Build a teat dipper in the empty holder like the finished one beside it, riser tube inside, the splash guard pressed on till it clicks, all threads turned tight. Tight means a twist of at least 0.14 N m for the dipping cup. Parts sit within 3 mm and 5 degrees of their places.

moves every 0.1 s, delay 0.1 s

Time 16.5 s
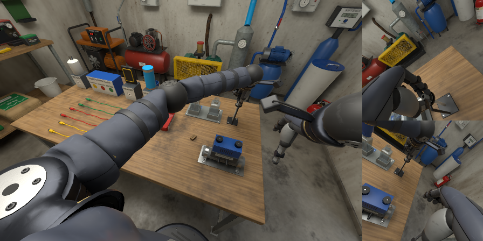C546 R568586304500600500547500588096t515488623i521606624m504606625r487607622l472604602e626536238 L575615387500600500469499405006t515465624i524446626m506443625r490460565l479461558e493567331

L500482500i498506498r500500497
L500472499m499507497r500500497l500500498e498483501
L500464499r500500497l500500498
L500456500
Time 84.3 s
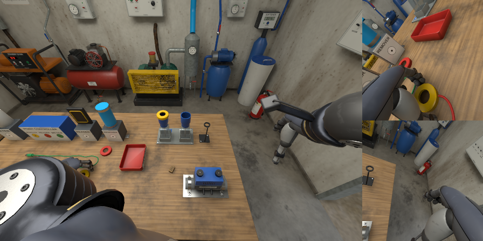C546 R568586304500600500547500588096t515488623i521606624m504606625r487607622l472604602e625536238 L382669313500600500438500422070t516496625i523411626m506412625r490460566l479461559e373566240

Lt499497500i501503500m500505500
Lt500497500i500504500m500505500
Lt500497500i500504500m500505500
Lt500497500i500504500m500505500
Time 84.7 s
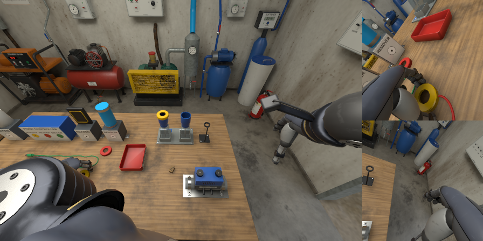C546 R568586304500600500547500588096t515488623i521606624m504606625r487607622l472604602e625536238 L382669313500600500438500422062t515493625i524415626m506418625r490460566l479461559e373566240

Lt500496500i500504500m500505500
Lt500501500i500505500m501500500
Li500505500
Li500505500m500499500
Lt500497500i500501500m500502500
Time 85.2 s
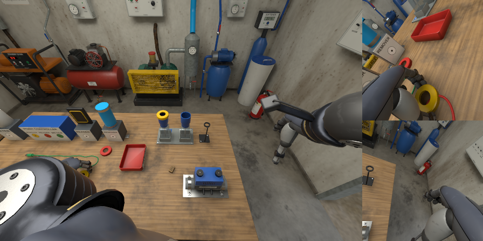C546 R568586304500600500547500588096t515488623i521606624m504606625r487607622l472604602e625536238 L382669313500600500438500422057t515493625i524421626m507420625r490460566l479461559e373566240

Lt501490499i499503499m499505499r500500498l500500498
Lt501484499i499505499m500507499r500500497
Li499507499r500500497l501500497
L501495501t500485499i499509499m500509498r500500497
L503487501r500500497l501499497
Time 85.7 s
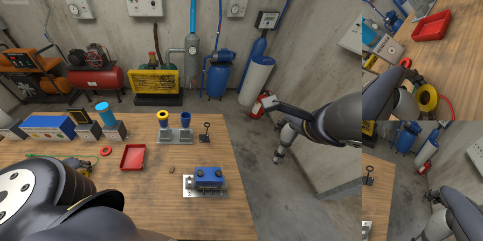C546 R568586304500600500547500588096t515488623i521606624m504606625r487607622l472604602e625536238 L382669313500600500438500422054t515490624i524421625m506422625r490460563l479461557e373566240

L510480504500502500500t501485499r500500497
L519477508501506500500t501484499r500500497l500500498e497478508
Re500500500 L528474513501509500500r500499497l500500498e497477514
L535472517501510500500
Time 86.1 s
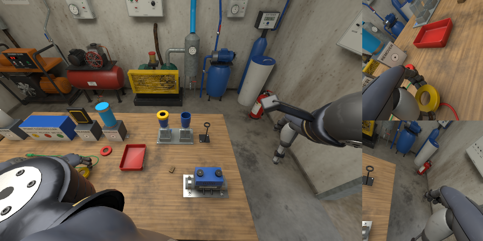C546 R568586304500600500547500588096t515488623i521606624m504606625r487607622l472604602e626536238 L387662315500600501435501424053t515491624i524422625m506423625r490460559l479460554e373559242

L539471518502511500500
L540471518502511500500r500499498l500499499
L540472518502512500500
L540472517502512499500
